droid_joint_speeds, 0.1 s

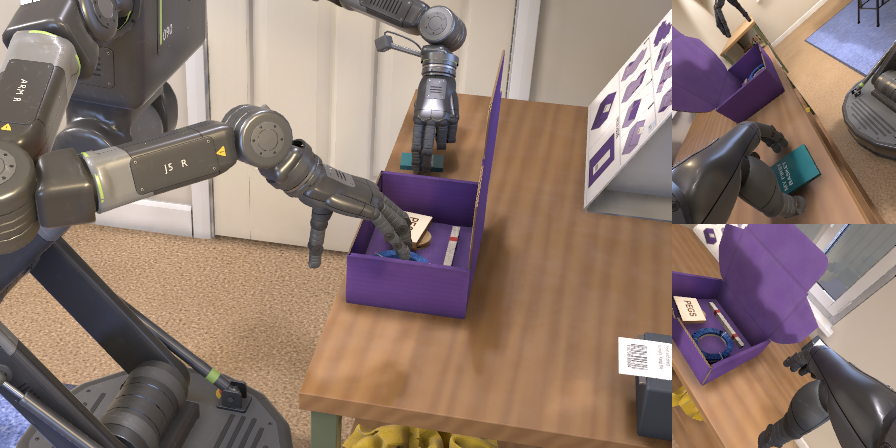R joints 21 73 -26 127 57 -52 23, 427 -269 913, 12 6 -99, 90 42 14, 95, tips 15 -8 124, 21 102 126, 4 102 126, -13 102 121, -28 100 105. L joints 36 58 -47 91 98 -66 -69, 423 287 780, 0 0 -100, -11 99 0, 71, tips 15 -4 125, 24 -90 125, 7 -90 126, -9 -40 66, -21 -39 59. Torso joints 289. Base. Camera 678 -1459 1662, -20 84 -50, 97 24 2

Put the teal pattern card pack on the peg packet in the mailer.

[0.00, 0.00, 0.00, 0.00, 0.00, 0.00, 0.00, 0.01, 0.000, 0.000, 0.000, 0.000, 0.000, 0.000, 0.000, 0.000, 0.000, 0.000, 0.000, 0.000, 0.000, 0.000, 0.000, -0.01, -0.01, -0.01, -0.01, -0.01, 0.01, 0.00, 0.25, 0.000, 0.000, 0.000, 0.000, 0.000, 0.000, 0.000, 0.000, 0.000, 0.000, 0.000, 0.000, 0.000, 0.000, 0.000, 0.000, 0.000, 0.000, 0.00]
